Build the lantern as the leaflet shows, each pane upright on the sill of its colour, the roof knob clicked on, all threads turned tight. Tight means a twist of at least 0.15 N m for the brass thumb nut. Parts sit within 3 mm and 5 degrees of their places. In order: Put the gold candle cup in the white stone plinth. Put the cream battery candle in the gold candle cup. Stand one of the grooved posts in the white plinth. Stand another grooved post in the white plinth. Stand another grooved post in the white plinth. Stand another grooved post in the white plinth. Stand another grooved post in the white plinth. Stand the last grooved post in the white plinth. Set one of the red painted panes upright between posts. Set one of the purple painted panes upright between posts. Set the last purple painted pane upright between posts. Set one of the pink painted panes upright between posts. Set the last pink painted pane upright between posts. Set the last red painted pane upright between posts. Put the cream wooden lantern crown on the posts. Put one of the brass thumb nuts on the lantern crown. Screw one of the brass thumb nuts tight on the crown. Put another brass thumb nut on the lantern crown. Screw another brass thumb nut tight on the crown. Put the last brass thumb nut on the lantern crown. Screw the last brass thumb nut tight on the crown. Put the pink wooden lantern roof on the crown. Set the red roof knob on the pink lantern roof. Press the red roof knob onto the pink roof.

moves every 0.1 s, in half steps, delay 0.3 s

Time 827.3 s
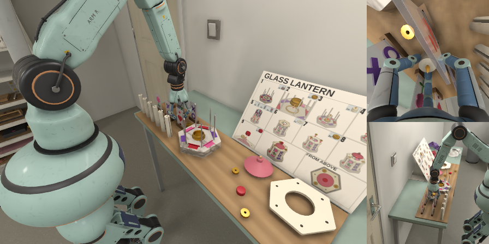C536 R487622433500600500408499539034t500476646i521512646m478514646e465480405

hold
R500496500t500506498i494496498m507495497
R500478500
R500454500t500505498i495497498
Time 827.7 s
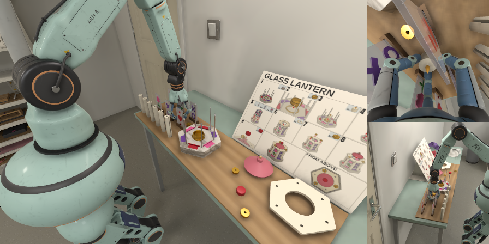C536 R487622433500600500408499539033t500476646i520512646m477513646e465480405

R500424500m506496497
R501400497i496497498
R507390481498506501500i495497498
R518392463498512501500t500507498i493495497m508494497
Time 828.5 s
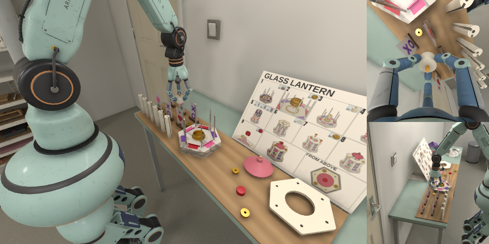C536 R491589425500600501412500547033t500476646i520512646m478513646e452459386

R547464397498536501500t500508497i492495497
R548480398498534501500m509494496
R542500414498530501500i493495497
R532518432497524499500
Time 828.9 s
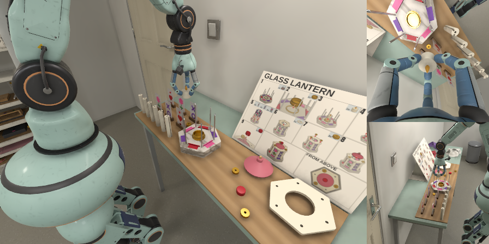C536 R499577407500600501424499565033t500476646i520512645m478513646e447453375

R521526459497514499500
R509526482
R502516495499502498500t500506498i494497498m507495498
Rt500505498i496498498m505496498
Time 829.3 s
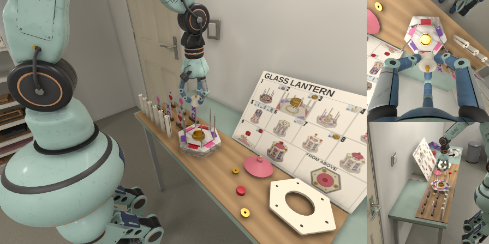C536 R507578390499600501439499579033t500476646i520511646m478513646e449453369

hold
hold
Ri496497499
Ri495496498m507495497
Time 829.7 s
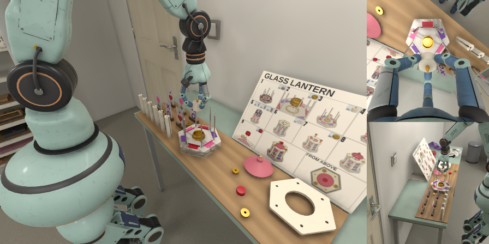C536 R508580389500600500440500580034t500476646i521512646m477513646e452454369

Rt500506498
hold
hold
R502520499
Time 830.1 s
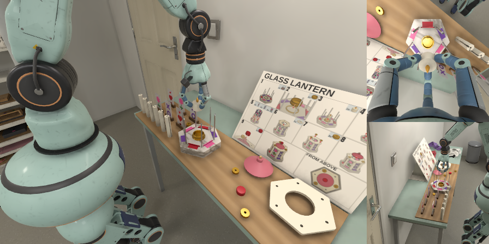C536 R508580389500600500440500580034t500476646i521512646m477513646e452454369

R502542499
R500560500
R500574500
R500578500
R500578500t500507497i493496497m508494497
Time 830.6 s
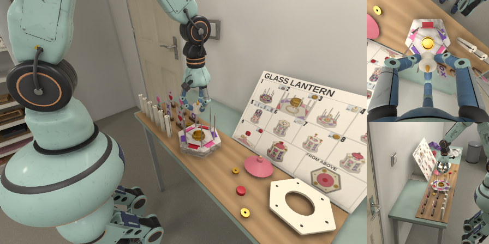C536 R508587389500600500440500580034t500476646i521512646m478513646e458457371

R500566500t500508497i492495497m509493496
R500554500t500509497i491495497m510493496
R500538500i491494496
R498526501500500500500t500506498i495497498m506495498
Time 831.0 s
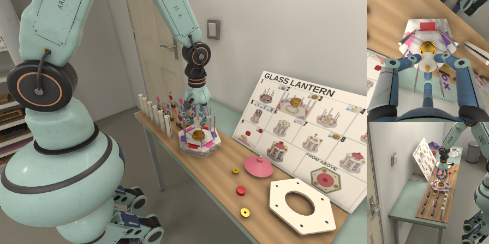C536 R508602389500600500440500580033t500476646i521512646m478513646e467464375

R498520501
R500516500t500505498i496497499
R502508499
hold
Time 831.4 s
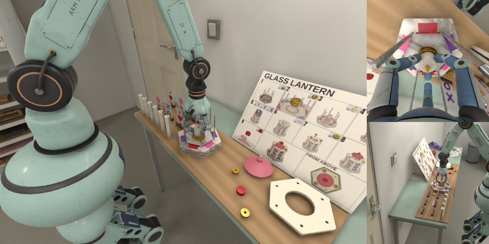C536 R508611389500600500440500580033t500476646i520512646m477513646e473470377

Rt500505498i496498498m505496498
hold
Rt500504498i497498498
hold
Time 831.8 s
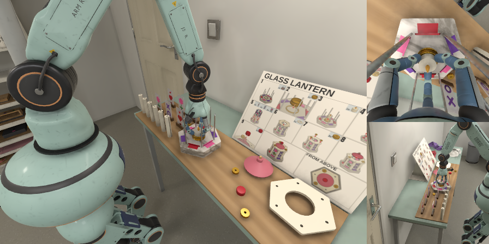C536 R508613389500600500440500580034t500476646i521512646m477513646e474471378

Rt500505498i496497498
Rt500507498i494496498m507495497
Rt500506498i495497498m506496497
Rt500502499i498499499m502498499
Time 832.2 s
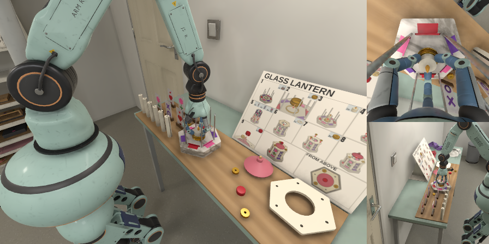C536 R508613389500600500440500580034t500475646i521512646m477513646e474471378

Rt500498500i501501500m499501500
R500498500t500496500i503502500m497502500
Rt500496500i504502500m496502500
Rt500497500
